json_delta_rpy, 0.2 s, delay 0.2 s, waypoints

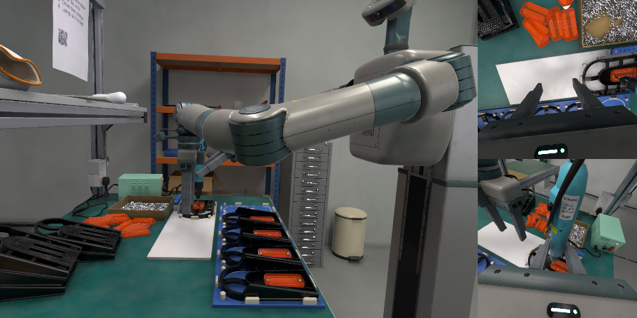R 631 -132 141, 77 29 -57, 35 -94 0, 36. L 642 43 77, 0 0 -100, 2 -100 0, 79. Base. Camera 531 885 328, -4 -99 -13, -100 3 4

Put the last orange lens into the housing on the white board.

{"right": {"position": {"x": 0.0, "y": 0.0, "z": -10.0}, "rotation": {"roll": -0.1, "pitch": 0.3, "yaw": -0.1}, "grip": 0.20}, "left": {"position": {"x": 0.9, "y": 0.6, "z": -0.5}, "rotation": {"roll": 0.3, "pitch": -0.1, "yaw": 0.0}}, "base": {"forward": 0.4, "left": -0.1, "turn_left": 0.0}}
